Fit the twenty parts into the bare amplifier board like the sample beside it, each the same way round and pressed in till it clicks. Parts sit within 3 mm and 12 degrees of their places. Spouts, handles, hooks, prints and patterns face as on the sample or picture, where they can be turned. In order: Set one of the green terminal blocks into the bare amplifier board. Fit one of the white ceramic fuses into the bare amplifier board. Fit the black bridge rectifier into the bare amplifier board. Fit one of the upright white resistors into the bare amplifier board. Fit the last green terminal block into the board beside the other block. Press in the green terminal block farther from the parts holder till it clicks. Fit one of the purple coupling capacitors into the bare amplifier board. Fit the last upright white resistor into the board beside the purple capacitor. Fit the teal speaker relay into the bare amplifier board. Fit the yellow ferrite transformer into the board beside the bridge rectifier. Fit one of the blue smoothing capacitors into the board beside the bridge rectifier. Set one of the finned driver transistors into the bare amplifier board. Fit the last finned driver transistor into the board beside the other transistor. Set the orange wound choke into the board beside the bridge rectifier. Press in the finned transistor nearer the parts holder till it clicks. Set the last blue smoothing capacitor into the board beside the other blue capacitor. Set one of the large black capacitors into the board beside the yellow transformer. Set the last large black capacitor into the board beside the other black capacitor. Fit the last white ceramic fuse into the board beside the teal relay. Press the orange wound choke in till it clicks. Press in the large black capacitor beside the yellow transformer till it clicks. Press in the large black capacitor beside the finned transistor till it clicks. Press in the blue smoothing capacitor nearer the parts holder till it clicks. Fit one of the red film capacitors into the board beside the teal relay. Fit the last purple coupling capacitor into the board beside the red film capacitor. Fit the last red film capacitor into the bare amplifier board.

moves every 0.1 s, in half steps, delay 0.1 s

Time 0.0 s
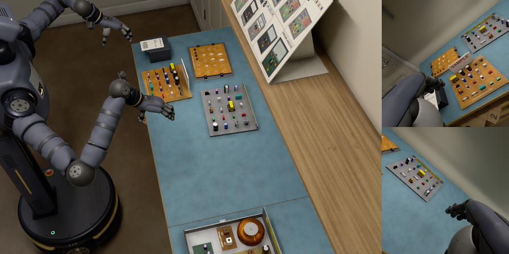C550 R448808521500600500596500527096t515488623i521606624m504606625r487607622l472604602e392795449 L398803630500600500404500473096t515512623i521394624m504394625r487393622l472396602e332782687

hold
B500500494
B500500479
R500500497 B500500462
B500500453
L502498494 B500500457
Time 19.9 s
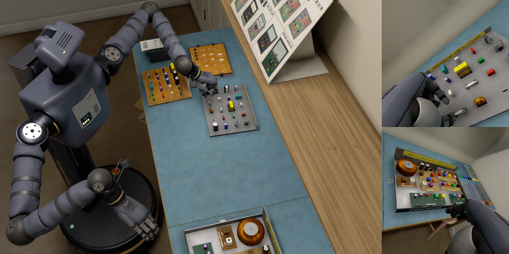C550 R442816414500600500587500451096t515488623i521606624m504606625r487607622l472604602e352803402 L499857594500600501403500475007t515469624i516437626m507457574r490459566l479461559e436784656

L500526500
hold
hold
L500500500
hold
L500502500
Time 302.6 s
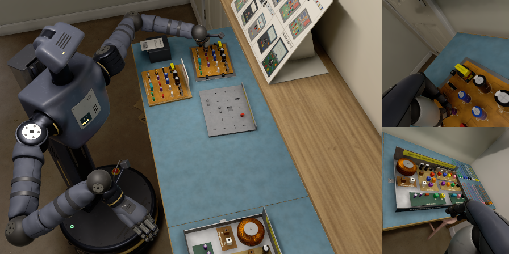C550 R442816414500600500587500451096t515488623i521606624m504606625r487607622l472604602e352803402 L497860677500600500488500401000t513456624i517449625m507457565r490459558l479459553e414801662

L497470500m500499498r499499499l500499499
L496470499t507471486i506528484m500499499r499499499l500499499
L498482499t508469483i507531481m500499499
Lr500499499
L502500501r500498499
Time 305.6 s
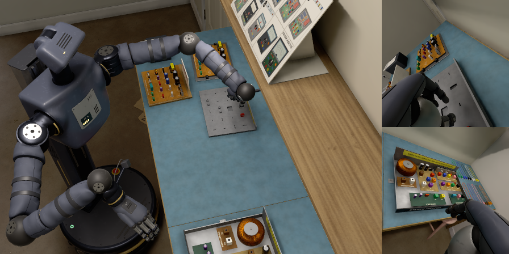C550 R442816414500600500587500451096t515488623i521606624m504606625r487607622l472604602e352803402 L534857578498600506522507403010t515470625i515434626m506456574r490460566l478461560e480785599

L512518468
L505508486
hold
hold
L500500503
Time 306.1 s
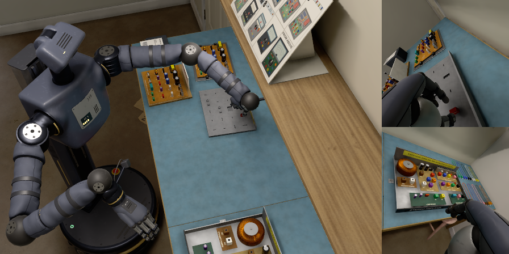C550 R442816414500600500587500451096t515488623i521606624m504606625r487607622l472604602e352803402 L536860572498600507524507403010t515470625i515434626m506456574r490460566l478461560e482789588

hold
hold
L497506500
L496514499
L496518499
L498518499
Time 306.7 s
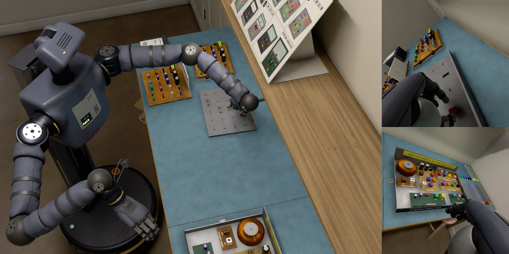C550 R442816414500600500587500451096t515488623i521606624m504606625r487607622l472604602e352803402 L536863572498600507524507403010t515470625i515434626m506456574r490460566l478461560e482790588

L498514499
L500508500t500495500i501506500
L500502500i501507500
Lt500494500i501507500
Lt500495500i501507500
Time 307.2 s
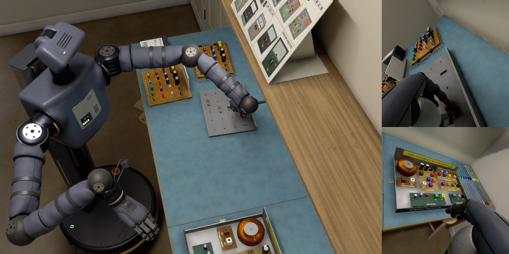C550 R442816414500600500587500451096t515488623i521606624m504606625r487607622l472604602e352803402 L536865572498600507524507403003t515466625i516439627m506456574r490460566l478461560e482792588

Lt500495500i501507500
Lt500495500i501507499
Lt500496499i500508498
Lt501486495i502515495m500500498r500500498l501499498
Lt503478490i504522490m500500497r500500497
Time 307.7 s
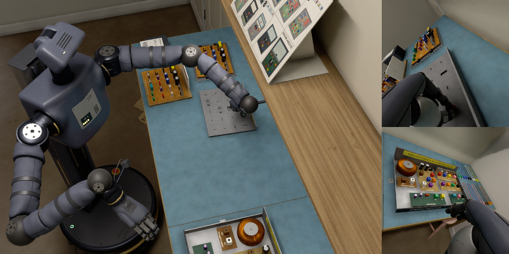C550 R442816414500600500587500451096t515488623i521606624m504606625r487607622l472604602e352803402 L536865572498600507524507403000t515463625i516445626m506456574r490460565l478461559e482792588

Lt503475489i505525489m500500497l501499497
Lm500500497r500500497
L500492500t503477490i505525489m500500497r500500497l500500498
L500484500m500500497l500500498
L499476502500502500500m500500497r500500497l500500498
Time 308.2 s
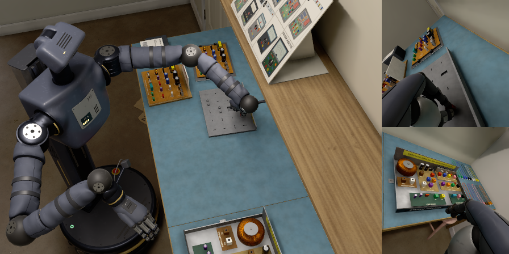C550 R442816414500600500587500451096t515488623i521606624m504606625r487607622l472604602e352803402 L536864572498600507524507403000t515462624i516446626m506456569r490459561l479460556e482791588

L496470507500504500500e500474516
Re502502501 L490458523500514500500m500500497r500499497l500499498
L480452544500526500500
L467466572500542500500m500500497r500499498l500499498
L458484591500554500500e454466632
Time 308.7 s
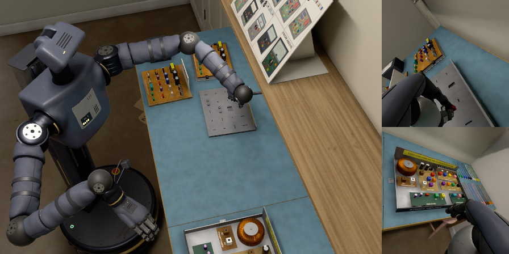C550 R442816414500600500587500451096t515488623i521606624m504606625r487607622l472604602e352803402 L532853582500600507504507400000t515462624i516446626m506456565r490459557l478459553e478782606

L450496603499560502500
L446500604500564503500m500499498r499499499l500499499
L446502604500566500500e388538649
L448502606500566500500
L449500607500566500500
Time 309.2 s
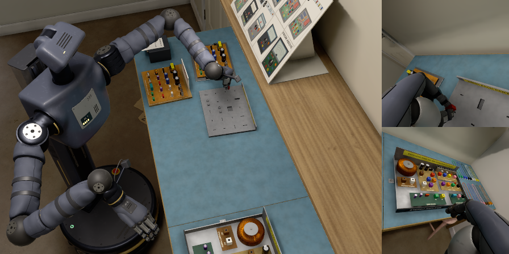C550 R442816414500600500587500451096t515488623i521606624m504606625r487607622l472604602e352803402 L519853608503600506451506413000t515462624i516446626m506455562r490458556l478458551e459783639

L448500606500566500500
L446502607500564500500
L448504606500564500500
L454506595500556500500
L463512579500546500500
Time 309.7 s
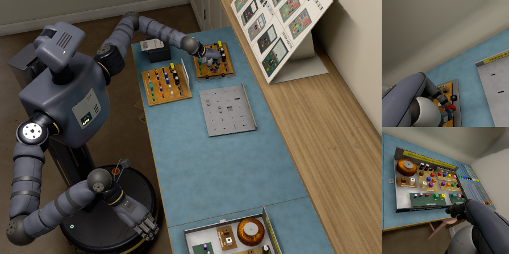C550 R442816414500600500587500451096t515488623i521606624m504606625r487607622l472604602e352803402 L505853636506600502410506457000t515462624i516446626m506455562r490458556l478458551e412801662

L477526554501532498500
L488538529501518498500
L495536512
L499524502500502500500e498508499
L500512497e501508498
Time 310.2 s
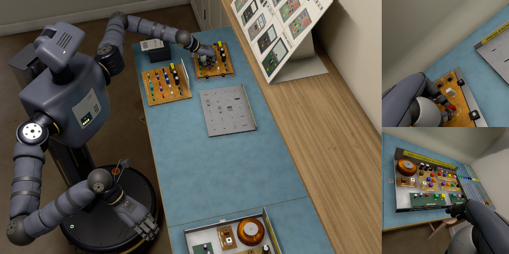C550 R442816414500600500587500451096t515488623i521606624m504606625r487607622l472604602e352803402 L501861647506600501403507477000t515462624i516446626m506455562r490458556l478458551e397801663

Le501506498
hold
hold
L502502501500496500500
L502504501500492497500
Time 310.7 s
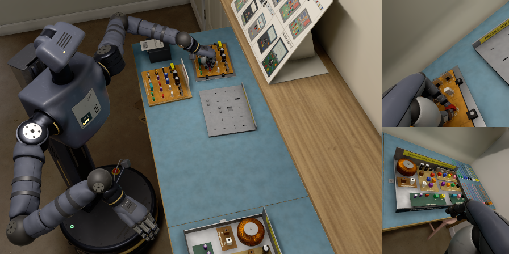C550 R442816414500600500587500451096t515488623i521606624m504606625r487607622l472604602e352803402 L501862646507600501403507477000t515462624i516446626m506455562r490458556l478458551e397803663

L502504501
L500506500500498500500
L500508500
L500508500
L500508500
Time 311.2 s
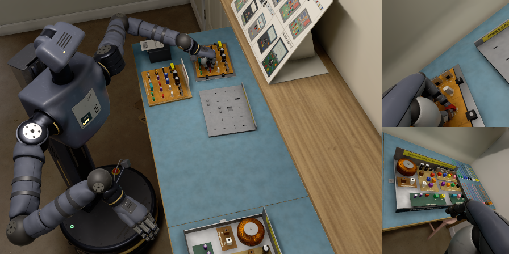C550 R442816414500600500587500451096t515488623i521606624m504606625r487607622l472604602e352803402 L501864647507600501404507474000t515462624i516446626m506455562r490458556l478458551e398803663

L500508500
hold
hold
hold
L499512502t505469485i507532483r500499500
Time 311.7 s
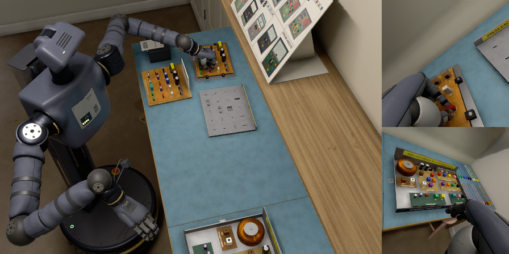C550 R442816414500600500587500451096t515488623i521606624m504606625r487607622l472604602e352803402 L501864647508600502404508474000t515462624i516446626m506455562r490458556l478458551e398804663

L499518502t505467483i507534481
L499524502
L499528502
L499532504t505468484i507535480
L499534504
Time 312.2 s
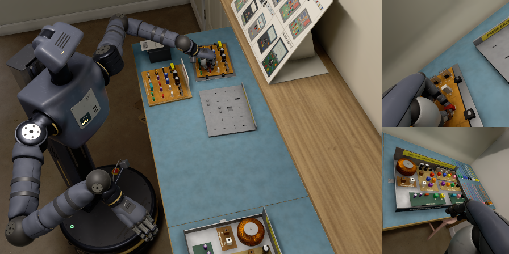C550 R441816414500600500587500451096t515488623i521606624m504606625r487607622l472604602e352803402 L501865646509600502404510474000t514461624i516446626m506455562r490457556l478458551e398804663

L499536504
hold
hold
hold
hold
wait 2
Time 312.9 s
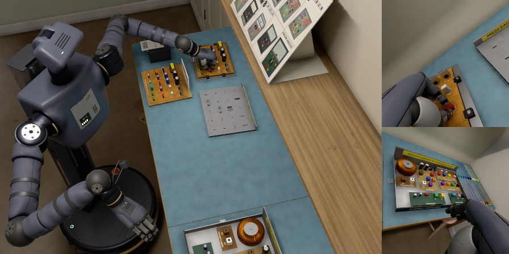C550 R441816413500600500587500451096t515488623i521606624m504606625r487607622l472604602e352803402 L502865646510600502404510474000t514460623i516445626m506455562r490457556l478458551e398804663

hold
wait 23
L495538506
L495540506
L495542506
hold
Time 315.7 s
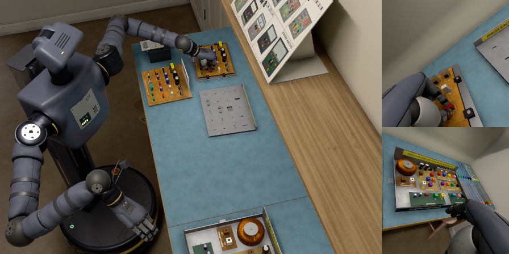C550 R441816413500600500587500451096t515488623i521606624m504606625r487607622l472604602e352803402 L501865646510599502404510474000t514460623i516445627m506455562r490457556l478458551e398804663

hold
L497528503
L499516502
L500510503
L499504502t504477490i505529487
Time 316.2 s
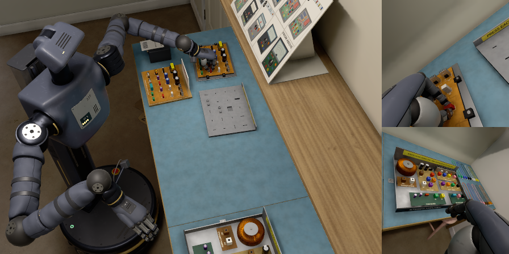C550 R442816414500600500587500451096t515488623i521606624m504606625r487607622l472604602e352803402 L502865646509600502404509474000t514460623i516445627m506455562r490457556l478458551e398803663

L499504502t501491497i501510497
L499504502t499500500i500499500
Lt500501500i500498500
Lt500502500i500497500
Lt500504499i500497499
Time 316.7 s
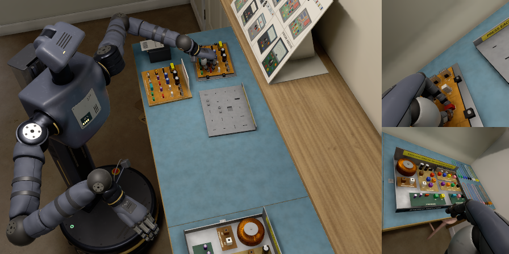C550 R442816414500600500587500451096t515488623i521606624m504606625r487607622l472604602e352803402 L501865646508600502404508474000t514462624i516442627m506455562r490457556l478458551e398803663

Lt500507500i499494499m500501505r500502503l501502503
Lt501509501i499496499m500501504r500501503l500501503
Lt501509501i499498499m500501508r500502507l501502505
Lt502508502m500500505l500500503
Li500501500r500500504l500500503
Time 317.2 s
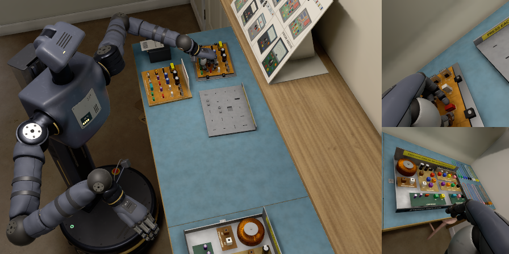C550 R442816414500600500587500451096t515488623i521606624m504606625r487607622l472604602e352803402 L501865647507600502404508474006t514468623i515438625m506456569r490459561l478460556e398803663

Lt502507501m500500502r500500502l500500502
L498500499t502506501m500500502r500500502
L500490497t503506501m500500502e498506499
L500478500m500500502l501500501
L500476500t500496500m500500502r500500501
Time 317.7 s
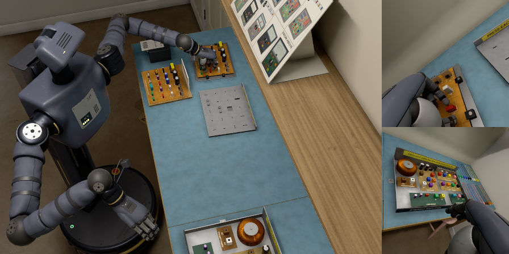C550 R442816414500600500587500451096t515488623i521606624m504606625r487607622l472604602e352803402 L501863646507600501404507474012t516475625i515438626m506456572r490459565l478460558e398803663

L500482500t499493500l500501501
L500490500l500501501
Lt499496500
hold
hold
L500486500
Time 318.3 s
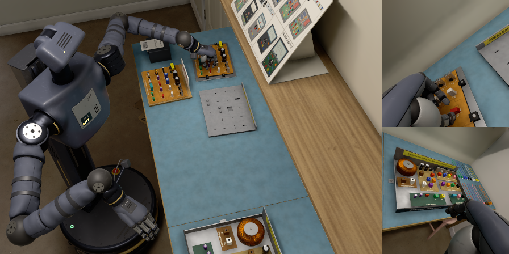C550 R442816414500600500587500451096t515488623i521606624m504606625r487607622l472604602e352803402 L501860646507600502404508474005t515468625i515438626m506456574r490459566l478461560e398802663

L500470500
L500448500
L500430500e500494500
L500422500e503496500
L497424500500498500500t500504500i500496500e499494502
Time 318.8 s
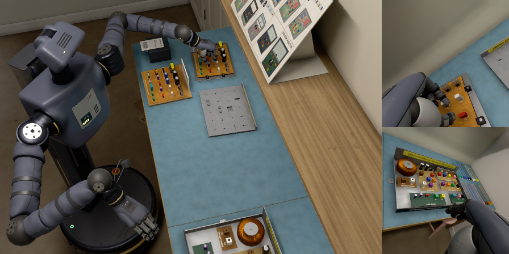C550 R442816414500600500587500451096t515488623i521606624m504606625r487607622l472604602e352803402 L501849646507600502404508474005t515468625i515438626m506456574r490459566l478461560e397801663

L492436501500494503500t500512500i500488500e504492501
L483448501500490503500t500519500i500482500
L472470502499480502500
L458490503499472502500
L449498503499468504500
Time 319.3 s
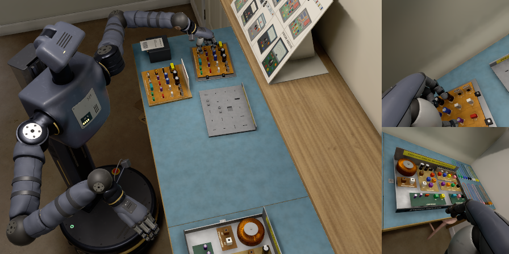C550 R442816414500600500587500451096t515488623i521606624m504606625r487607622l472604602e352803402 L497833647506600502407506465029t515484625i515422626m506456574r490459566l478461560e396799663

L444500504499464504500e473504498
L444500504499464504500e473504498
L444500504498464506500e476506497
L444500504496464505500
L448500505497466503500
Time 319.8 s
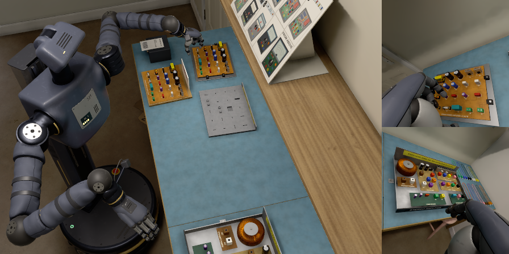C550 R442816414500600500587500451096t515488623i521606624m504606625r487607622l472604602e352803402 L482833648502600502423503436034t515487625i515420626m506456574r490459566l478461560e388800662

L458500503499472504500
L470500501499480504500
L483500501499490502500
L493502502499496502500
hold
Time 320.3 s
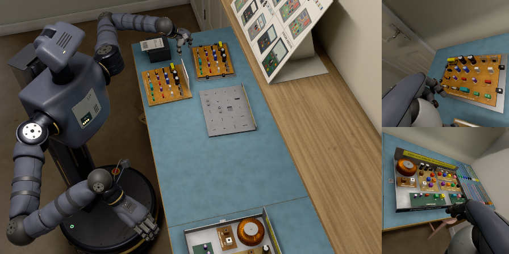C550 R442816414500600500587500451096t515488623i521606624m504606625r487607622l472604602e352803402 L472833648500600500440500420034t515487625i515420626m506456574r490459566l478461560e384800662

L500500500500500500500
hold
hold
hold
hold
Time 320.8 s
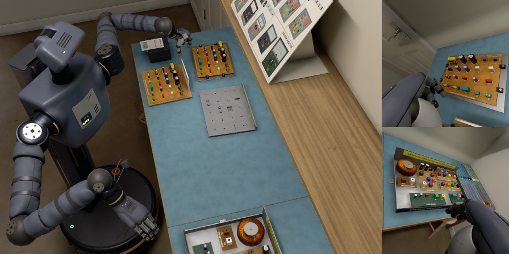C550 R442816414500600500587500451096t515488623i521606624m504606625r487607622l472604602e352803402 L471833649500600500440500420034t515487625i515420626m506456574r490459566l478461560e384800662

hold
hold
hold
hold
hold
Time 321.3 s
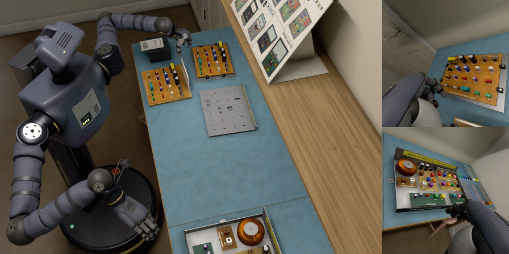C550 R442816414500600500587500451096t515488623i521606624m504606625r487607622l472604602e352803402 L471833649500600500440500420034t515487625i515420626m506456574r490459566l478461560e384800662

done
